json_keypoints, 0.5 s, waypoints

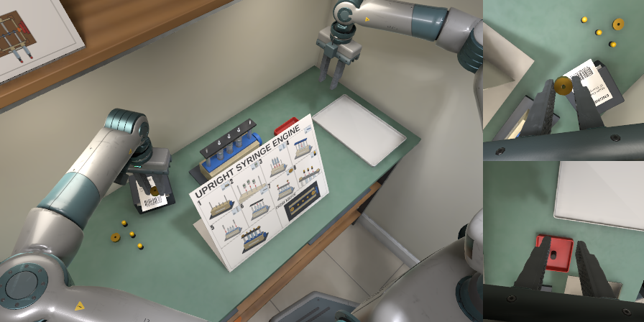R 719 -324 220, 0 0 -100, -98 -18 0, 38. L 628 326 200, 0 0 -100, 55 84 0, 26. Base. Camera 138 333 977, 49 -27 -83, -49 -87 0
{"right": {"points": [718.7, -324.4, 340.0, 747.6, -318.6, 220.0, 690.2, -329.4, 219.9]}, "left": {"points": [628.6, 325.5, 320.3, 641.1, 345.1, 200.3, 615.6, 306.3, 200.3]}, "base": [0.0, 0.0, 0.000]}

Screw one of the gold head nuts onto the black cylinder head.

{"right": {"points": [718.8, -325.3, 339.7, 747.6, -319.2, 219.7, 690.2, -330.0, 219.6]}, "left": {"points": [690.7, 165.3, 355.4, 690.2, 175.4, 235.4, 691.6, 155.5, 235.4]}, "base": [0.1, -0.1, 0.000]}
